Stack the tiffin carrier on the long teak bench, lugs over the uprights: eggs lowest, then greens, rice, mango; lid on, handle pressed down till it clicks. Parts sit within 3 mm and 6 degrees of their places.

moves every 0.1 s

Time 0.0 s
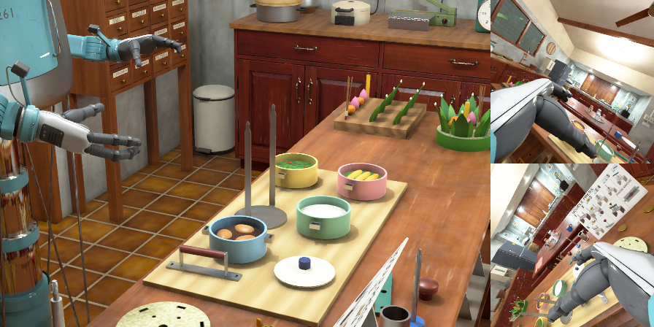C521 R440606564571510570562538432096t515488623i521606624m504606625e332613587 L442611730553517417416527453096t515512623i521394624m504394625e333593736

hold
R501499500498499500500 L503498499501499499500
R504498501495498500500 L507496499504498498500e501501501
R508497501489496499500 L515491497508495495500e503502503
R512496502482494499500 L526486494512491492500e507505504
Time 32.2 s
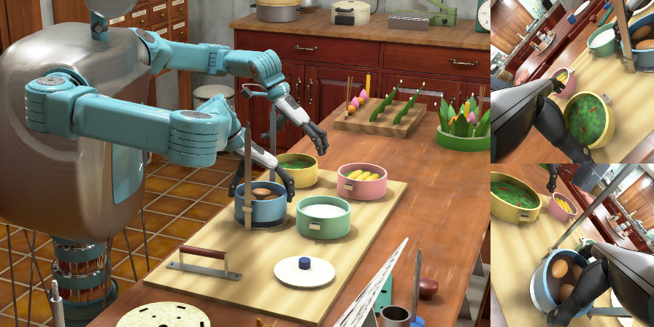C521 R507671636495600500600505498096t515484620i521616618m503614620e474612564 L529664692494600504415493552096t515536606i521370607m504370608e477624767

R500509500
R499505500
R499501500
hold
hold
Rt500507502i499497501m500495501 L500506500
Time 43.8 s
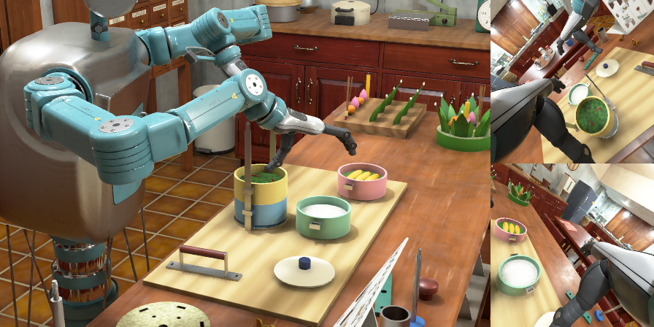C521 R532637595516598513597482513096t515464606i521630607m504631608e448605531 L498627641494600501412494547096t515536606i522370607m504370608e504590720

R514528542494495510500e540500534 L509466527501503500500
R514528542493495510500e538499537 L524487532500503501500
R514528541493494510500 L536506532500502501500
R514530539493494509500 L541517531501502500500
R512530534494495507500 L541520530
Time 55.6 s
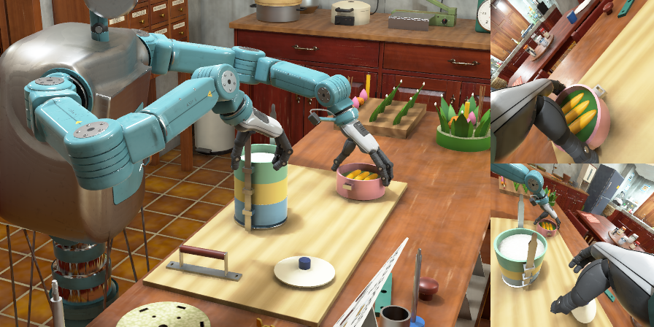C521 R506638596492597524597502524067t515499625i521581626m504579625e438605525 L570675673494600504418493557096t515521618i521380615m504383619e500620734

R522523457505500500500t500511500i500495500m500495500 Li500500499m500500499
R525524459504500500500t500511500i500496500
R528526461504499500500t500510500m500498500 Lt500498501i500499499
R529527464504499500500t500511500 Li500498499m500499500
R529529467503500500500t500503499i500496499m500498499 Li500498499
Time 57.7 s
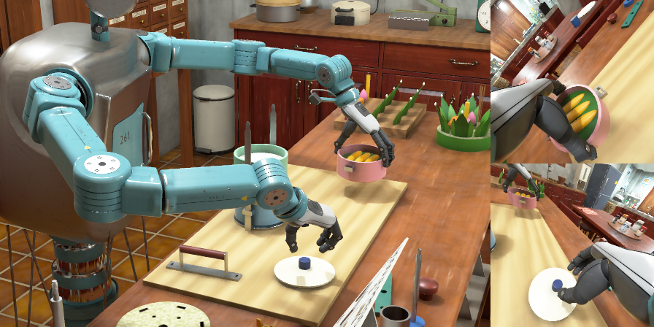C521 R528667567490593536597500525040t515519624i521574625m504574625e439619527 L569660673494600504418493556096t515514620i522383616m504384619e501614735

L490444494500497500500e502472501
L482447489e501474501
L475452485500498500500e499477502
L471456482500497500500
L467458480500497501500
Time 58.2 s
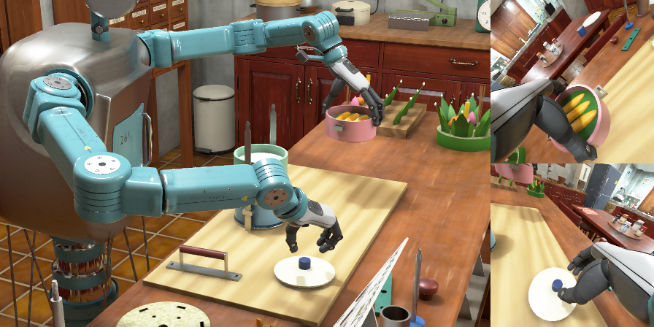C521 R528667567490593536597500525040t515519624i521574625m504574625e439619527 L559633666495600504415493552096t515514620i522384616m504385619e501600736

L464461478500498501500
L464462478500498500500
L463463478500498500500
L462465477500498501500e500477486
L460467476500498501500e499476485
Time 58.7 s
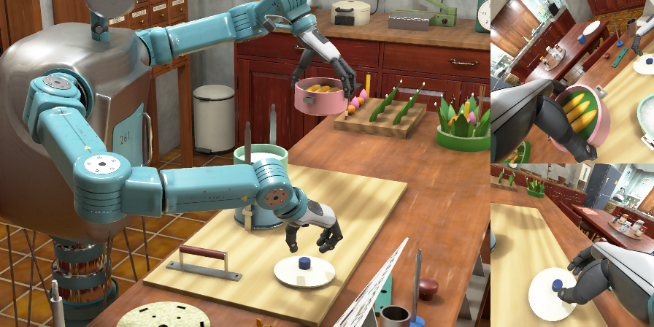C521 R528667567490593536597500525040t515519624i521574625m504574625e439619527 L539614655494600503413493548096t515514620i522383616m504385619e501589731

L458473475500498500500e499477482
L456480474500497500500e500481480
L454489472e499482477
L454496472500498501500e500487475
L460506477500498500500e501494479
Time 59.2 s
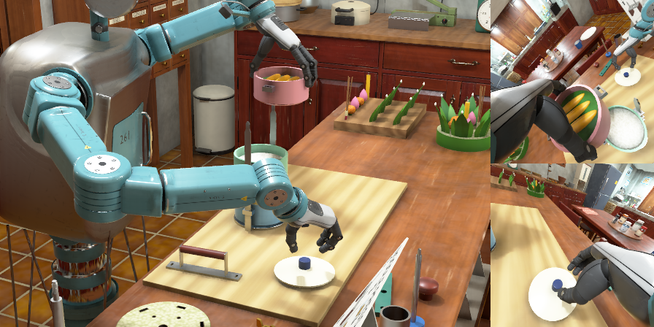C521 R528668567490593536597500525040t515519624i521574625m504574625e439619527 L515605641494600503411493544096t515514620i522384616m504385619e501579720

L469515482500498500500e502500483
L483521490e503505491
L494523496e503509497
L498519500
L500513500
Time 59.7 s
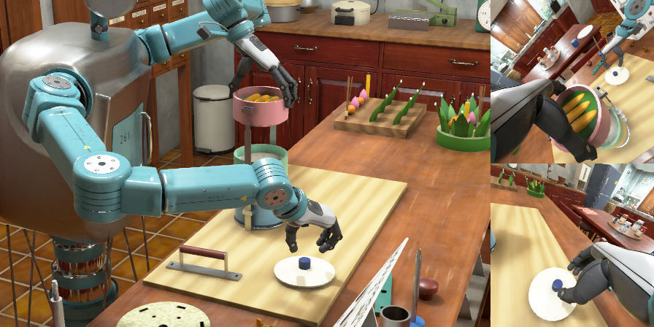C521 R528667567490593536597500525040t515519624i521574625m504574625e439620527 L506615636494600503410493543096t515514620i522384616m504385619e502582715

L501506500
L500502500
L500500500
hold
hold
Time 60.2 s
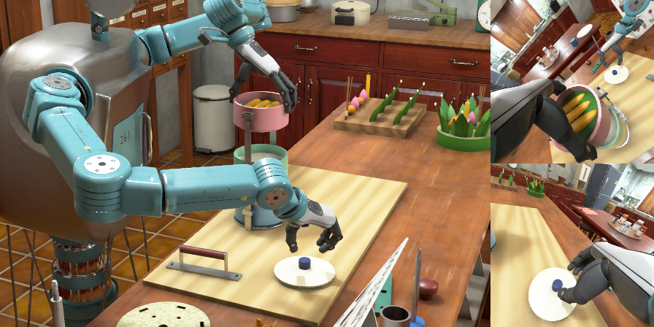C521 R528668567490593536597500525040t515519624i521574625m504574625e439619527 L506618636494600503410493543096t515514620i522384616m504385619e503583715

hold
L500501501499500500500
L500503501497500499500
L500507501t499486504i498506503m501507502
L499511500
L499514500
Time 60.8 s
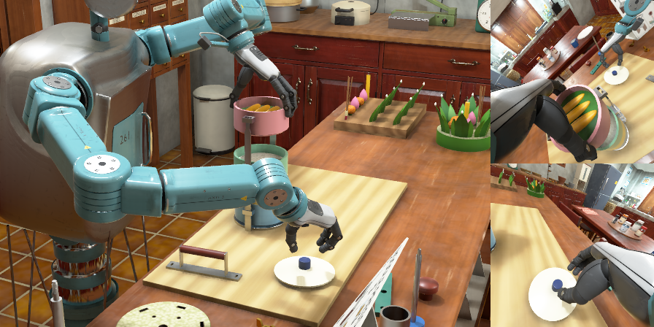C521 R528667567490593536597500525040t515519624i521574625m504574625e439619527 L506621636494600500410495543096t515514621i521383616m504384619e503586717

L500516500
L500521500
L500524500
L500521500
L500515500
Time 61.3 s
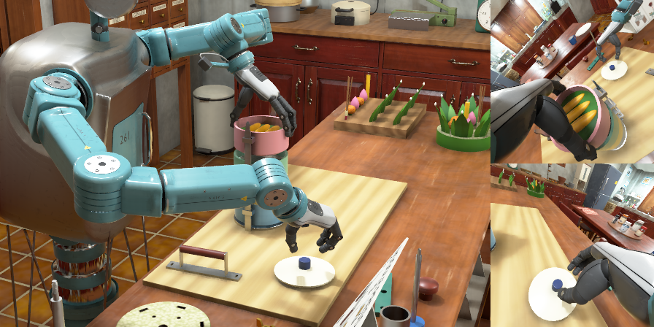C521 R528668567490593536597500525040t515519624i521574625m504574625e439619527 L506632636494600501410495543096t515514621i521383616m504384620e505592717

L499511500
L500509500
L500505500
hold
hold
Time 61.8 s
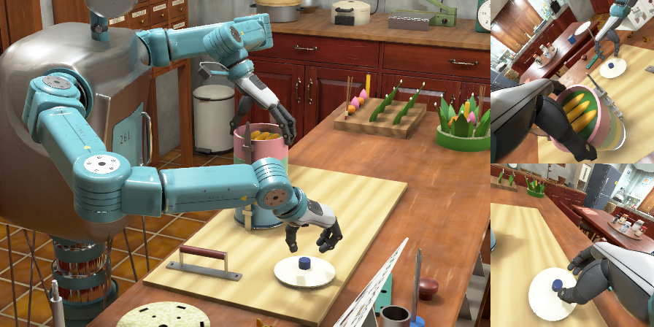C521 R528667567490593536597500525040t515519624i521574625m504574625e439619527 L506636636495600500410495543096t515514621i521383616m504384620e505595718

R499505502 Lt500490502i499505502m501506501
R498511505t500503500i500498500m500498500 L500500500t500497501i500502501m500502501
R498517507t500505500i500496500m500495500 Lt500501500i500499500m500499500
R498521508i500496500 Lt500502499i500499499m500498499
R498519507t500504500i500496500m500495500 Lt500502499i500498498m500498498
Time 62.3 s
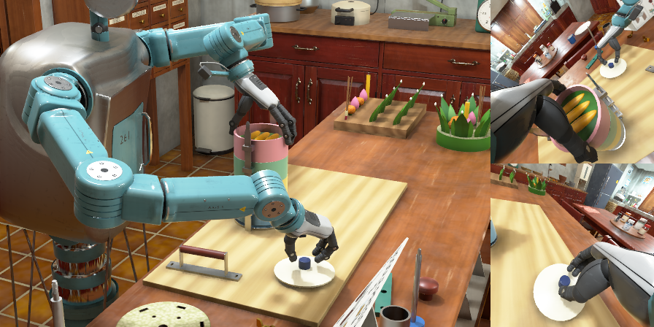C521 R527675570490593536597500526032t515523624i521571625m504570625e439622528 L506636636495600500410495543096t515517620i521381615m504382619e505595718

R499514505t500504500i500496500m500495500 Lt500502499i500498498m500498498
R499507503t500504500i500496500m500495500 Lt500506497i500493495m500495496
Rt500504500i500496500m500495500 L500499500t500514491i500491493m500489491
Rt500504500i500496500m500496500 L500495500t497516489m500489491e499493501
Rt500504500i500496500m500496500 L501489501t500509495i500502502m501504503
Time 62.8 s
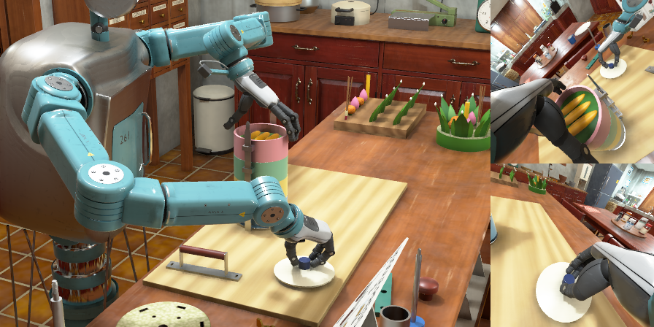C521 R527678571491593536597500525021t515528624i521565625m504564625e439624528 L506635636495600500410495543096t514532611i521372608m503371610e505593718

Rt500504500i500496500m500496500 L505479506499500499500t501489507i500511509m501512509
Rt500499500i500495500m500501500 L510471513497500498500t502487508
Ri500498500m500501500 L519477525495500495500t501489506i500512509m500512508
Rt500507498i500497499m500498499 L527487536493500493500i500512508m500512507
Rt501514497i499495498m500496499 L531493542492500492500i500512507m500511505
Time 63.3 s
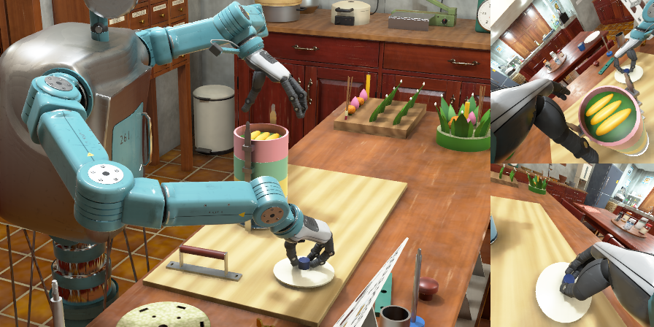C521 R527678571491593536597500525019t515528624i521562626m504563625e439624528 L514625646501600493410504543096t516520619i521386620m504389623e502592732

Rt501518495i499491496m500494498 L532494543492500492500t500499501i500508504m500505502
R500501499t501516495 L532494542492500492500t500496502i500506502m500503500e475512551
Ri500491497 L532495541492500492500t500493504m500501500
L532495541492500491500t500495503
L532495542492500491500t500495502
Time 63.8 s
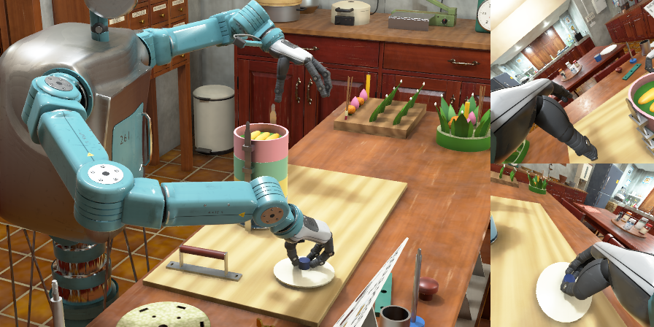C521 R527678571491593536597500525016t516531624i521561625m504562624e439624528 L534621670518596477413526541096t515514622i521396625m504395625e489599758

L532495542492500492500t500496501
R500501500 L531495540492500492500
L527496534493501493500
L521497527495501494500
L514498518497500496500
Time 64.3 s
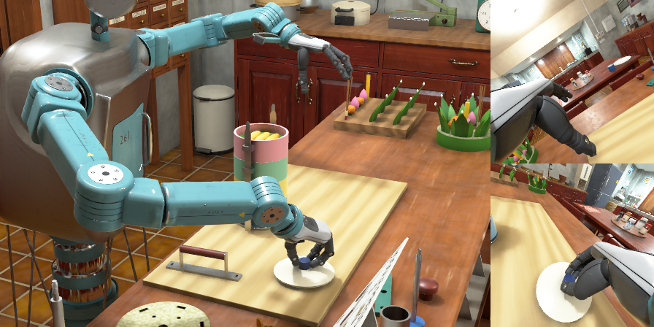C521 R527678571491593536597500525016t515531624i521561625m504562624e439624528 L549619688529589465417542538096t515510623i521396625m504396625e475604772

L509498511498500498500
L506499507499500499500
L504500504499500499500
L502500502
hold
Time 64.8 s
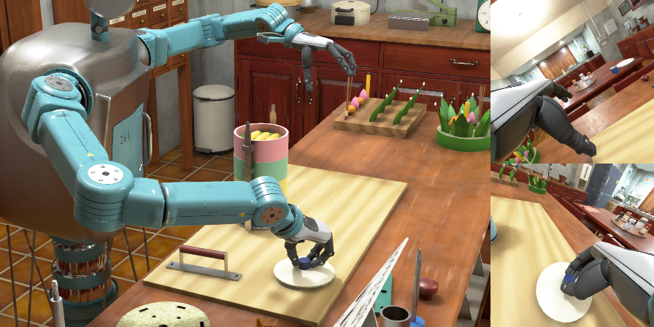C521 R527678571491593536597500525016t515531624i521561625m504562624e439624528 L551618690530588463418544537096t515510623i521396625m504396625e473605773

hold
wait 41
R500495500
R500488499
R503477494
R504469489m500493498
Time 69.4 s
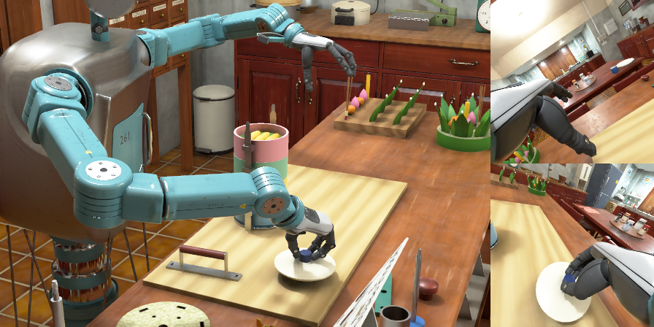C521 R527671569490593536597500525016t515531624i522561625m504563625e439622528 L551618690530588463418544537096t515510623i521396625m504396625e473605773

R506460483e501482497
R506454481e503479497
R505450485e502479498
R502449493
R499449504
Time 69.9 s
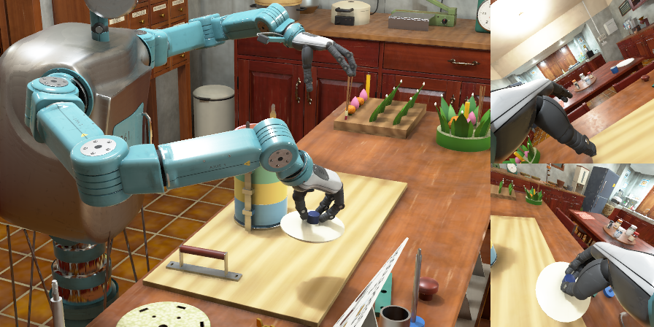C521 R529646563491593536597500525016t515531624i522561625m504562625e440612526 L551618690530588463418544537096t515510623i521396625m504396625e473605773

R495451516
R492455527
R490460533
R489463537
R488465538e508482505
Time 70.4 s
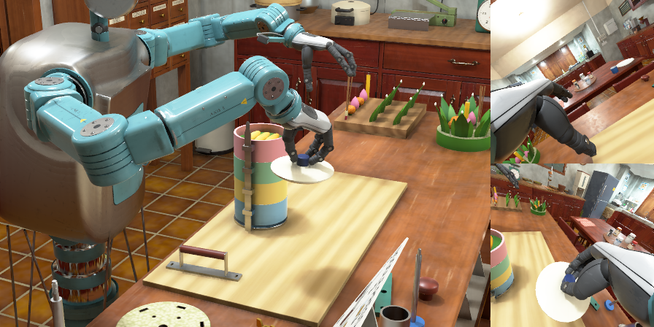C521 R525623579491593536597500525016t515531624i522561625m504562625e443603527 L551618690530588463418544537096t515510623i521396625m504396625e473605773

R487466539501499500500e508481506
R487468541e510482508
R487472544
R486478546
R485484548
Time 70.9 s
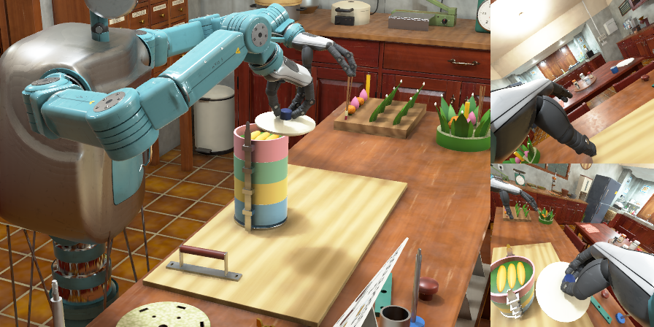C521 R518609602491593536597500526016t515531624i522561625m504562625e449594532 L551618690530588463418544537096t515510623i521396625m504396625e473605773

R484490549
R484496550m501493497
R484500550e516487518
R485503549
R486506544
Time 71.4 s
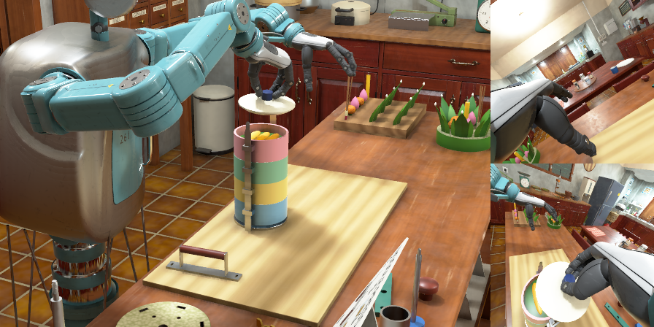C521 R509608629491593536597500526016t515531624i522561625m504562625e458588541 L551618690530588463418544537096t515510623i521396625m504396625e473604773

R490516531
R494525517
R497527507
R499524502
R500517500
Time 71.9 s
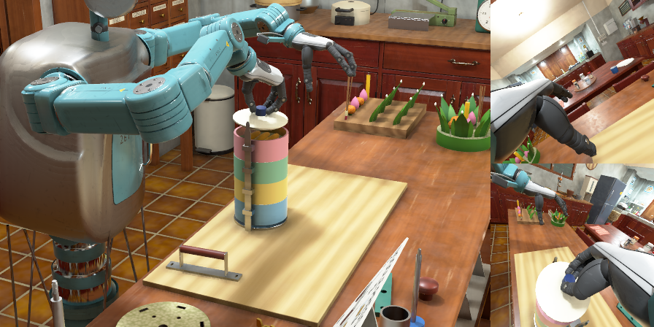C521 R507620636491593536597500526016t515531624i522561625m504562625e462592545 L551618690530588463418544537096t515510623i521396625m504396625e473605773

R500511500
R500506499
R500503499
hold
hold
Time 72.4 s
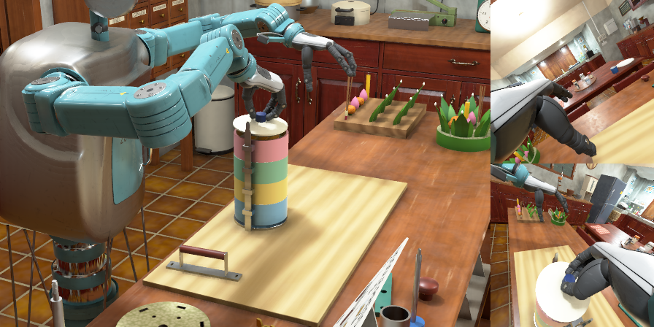C521 R507622636491593536597500526016t515531624i522561625m504562625e462594544 L551618690530588463418544537096t515510623i521396625m504396625e473604773

Ri499492498m500492496
hold
hold
hold
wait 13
Rt500514496i499492497
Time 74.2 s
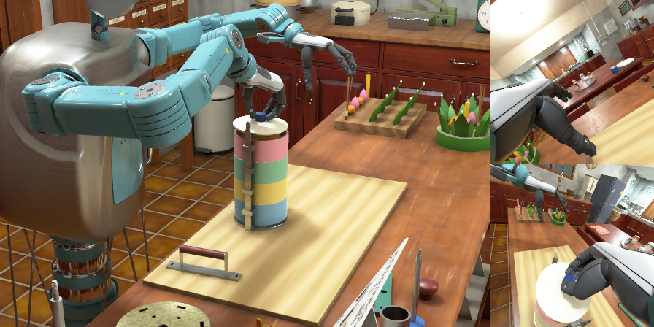C521 R507622636491593536597500526015t516531624i521561625m504562625e462594544 L551618690530588463418544537096t515510623i521396625m504396625e473604773

hold
hold
hold
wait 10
R500500501499500499500
R500501501498500498500
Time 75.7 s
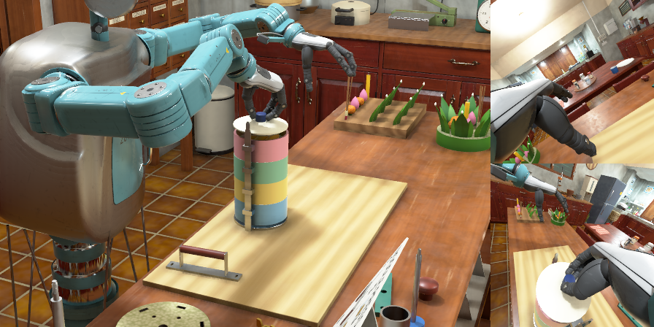C521 R507622636492593536597499526016t515531624i521561625m504562624e462594544 L551618690530588463418544537096t515510623i521396625m504396625e473604773

R500502501497500498500
R500503501497500497500
R500505500
R500507500e499500498
R500508500
